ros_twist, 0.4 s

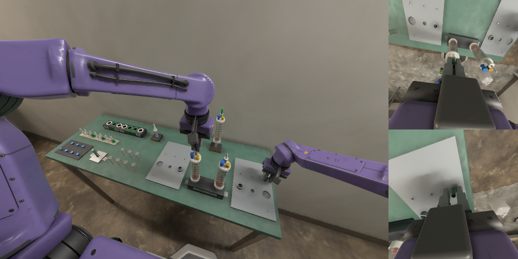R 515 -248 36, 0 0 -100, -13 -99 0, 21. L 421 89 287, 0 0 -100, -4 -100 0, 9. Base. Camera 131 21 644, 71 19 -68, 25 -97 0

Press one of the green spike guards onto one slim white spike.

right_twist: {linear: {x: -0.001, y: 0.002, z: 0.001}, angular: {x: 0.00, y: 0.00, z: 0.00}}
right_gripper: {position: 0.021}
left_twist: {linear: {x: 0.000, y: -0.001, z: -0.024}, angular: {x: 0.02, y: -0.01, z: 0.00}}
left_gripper: {position: 0.000}
cmd_vel: {linear: {x: 0.000, y: 0.000}, angular: {z: 0.000}}
